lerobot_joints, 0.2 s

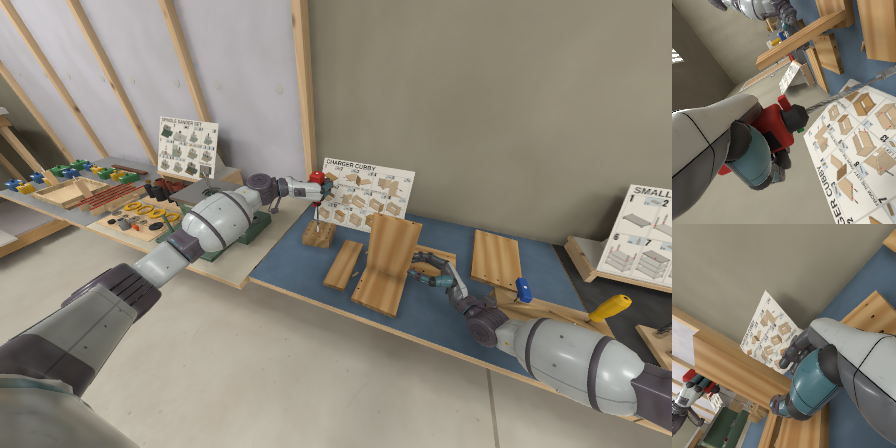R joints 87 42 -105 85 -108 -35 -91, 770 -29 873, 4 100 3, 100 -4 1, 46, tips 21 24 153, 30 91 155, 6 91 154. L joints 60 49 -29 80 -46 43 18, 903 338 1043, 96 -26 -7, 26 96 -5, 0, tips 14 -51 143, 28 -40 132, 8 -41 98. Torso joints 473. Base. Head 22 38. Camera 200 32 1446, 73 29 -62, 37 -93 0
{"right_j1.pos": 87.1, "right_j2.pos": 42.3, "right_j3.pos": -105.2, "right_j4.pos": 85.2, "right_j5.pos": -108.1, "right_j6.pos": -35.1, "right_j7.pos": -91.0, "right_grip.pos": 39, "right_thumb_x.pos": 21.1, "right_thumb_y.pos": 24.3, "right_thumb_z.pos": 153.4, "right_index_x.pos": 30.2, "right_index_y.pos": 91.1, "right_index_z.pos": 154.5, "right_middle_x.pos": 5.6, "right_middle_y.pos": 91.1, "right_middle_z.pos": 154.2, "left_j1.pos": 60.5, "left_j2.pos": 48.7, "left_j3.pos": -28.7, "left_j4.pos": 80.1, "left_j5.pos": -45.5, "left_j6.pos": 42.6, "left_j7.pos": 18.0, "left_grip.pos": 0, "left_thumb_x.pos": 13.7, "left_thumb_y.pos": -51.1, "left_thumb_z.pos": 143.3, "left_index_x.pos": 27.7, "left_index_y.pos": -39.9, "left_index_z.pos": 132.2, "left_middle_x.pos": 7.6, "left_middle_y.pos": -40.9, "left_middle_z.pos": 97.6, "t1.pos": 472.8, "forward.pos": 0.0, "left.pos": 0.0, "turn_left.pos": 0.0, "pan.pos": 21.6, "tilt.pos": 38.1}

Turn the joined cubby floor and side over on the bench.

{"right_j1.pos": 86.9, "right_j2.pos": 42.2, "right_j3.pos": -105.0, "right_j4.pos": 85.3, "right_j5.pos": -107.8, "right_j6.pos": -34.9, "right_j7.pos": -91.4, "right_grip.pos": 39, "right_thumb_x.pos": 21.1, "right_thumb_y.pos": 24.0, "right_thumb_z.pos": 153.4, "right_index_x.pos": 30.3, "right_index_y.pos": 91.1, "right_index_z.pos": 154.5, "right_middle_x.pos": 5.6, "right_middle_y.pos": 91.1, "right_middle_z.pos": 154.2, "left_j1.pos": 60.7, "left_j2.pos": 49.0, "left_j3.pos": -29.1, "left_j4.pos": 80.2, "left_j5.pos": -45.7, "left_j6.pos": 42.5, "left_j7.pos": 18.6, "left_grip.pos": 0, "left_thumb_x.pos": 17.9, "left_thumb_y.pos": -76.1, "left_thumb_z.pos": 132.1, "left_index_x.pos": 26.8, "left_index_y.pos": -34.6, "left_index_z.pos": 127.8, "left_middle_x.pos": 8.5, "left_middle_y.pos": -38.5, "left_middle_z.pos": 92.6, "t1.pos": 472.9, "forward.pos": 0.0, "left.pos": -0.1, "turn_left.pos": 0.0, "pan.pos": 21.6, "tilt.pos": 38.1}
